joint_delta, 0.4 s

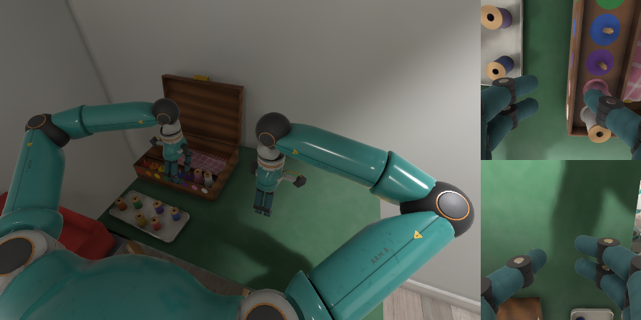R joints 131 80 -70 125 -63 97 85, 394 -180 962, 0 0 -100, -99 14 0, 24, tips 0 -21 146, 12 20 146, -12 20 147. L joints 128 63 -78 106 -74 92 63, 490 118 912, 1 0 -100, 99 -14 0, 40, tips 0 29 146, 12 -28 147, -12 -28 146. Torso joints 334. Base. Camera 1 -219 1479, 71 20 -68, 24 -97 -3

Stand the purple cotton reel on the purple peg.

R500500500500500500500499t500500500i500500500m500500500 L479593506623507482525501t500500500i500500500m500500500 B500500500
